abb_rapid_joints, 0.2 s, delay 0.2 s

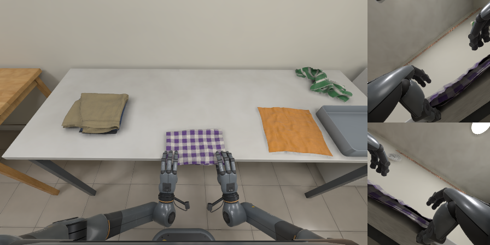R joints 1 32 -57 61 -126 -87 163, 431 -155 813, 99 14 -11, 11 2 99, 69, tips 16 4 124, 27 89 125, 6 90 125, -16 88 121. L joints 12 19 -75 53 -110 -94 148, 433 44 815, 99 -7 -11, -10 2 -99, 68, tips 17 -4 124, 27 -89 125, 6 -90 125, -16 -88 121. Torso joints 717. Base. Head 0 52. Camera 125 0 1465, 62 0 -78, 0 -100 0
T_ROB_R: MoveAbsJ [0.8,32.0,-56.6,60.7,-126.0,-87.1,163.0], vmax, fine, tool0;
T_ROB_R: g_MoveTo 68.9;
T_ROB_R: Set_thumb [16.5,3.9,123.7];
T_ROB_R: Set_index [27.4,89.0,124.7];
T_ROB_R: Set_middle [5.6,89.6,124.6];
T_ROB_R: Set_ring [-16.3,87.8,120.7];
T_ROB_L: MoveAbsJ [11.5,19.2,-74.9,53.1,-110.4,-94.5,147.6], vmax, fine, tool0;
T_ROB_L: g_MoveTo 68.3;
T_ROB_L: Set_thumb [16.5,-4.4,123.6];
T_ROB_L: Set_index [27.4,-88.7,124.7];
T_ROB_L: Set_middle [5.6,-89.7,124.7];
T_ROB_L: Set_ring [-16.3,-88.1,121.2];
Set_torso [716.5];
Set_base [0.0,0.0,0.0];
Set_head [0.0,51.7];

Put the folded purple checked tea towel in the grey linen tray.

T_ROB_R: MoveAbsJ [-0.6,34.7,-56.7,66.3,-124.7,-84.5,160.9], vmax, fine, tool0;
T_ROB_R: g_MoveTo 60.3;
T_ROB_R: Set_thumb [16.9,10.4,123.8];
T_ROB_R: Set_index [27.2,82.9,124.7];
T_ROB_R: Set_middle [5.6,84.8,124.6];
T_ROB_R: Set_ring [-16.0,81.7,120.7];
T_ROB_L: MoveAbsJ [10.9,21.8,-75.0,58.7,-109.8,-92.8,144.9], vmax, fine, tool0;
T_ROB_L: g_MoveTo 54.0;
T_ROB_L: Set_thumb [16.6,-13.4,123.6];
T_ROB_L: Set_index [27.1,-82.1,124.7];
T_ROB_L: Set_middle [5.6,-83.9,124.7];
T_ROB_L: Set_ring [-15.9,-81.0,121.2];
Set_head [-0.2,51.7];
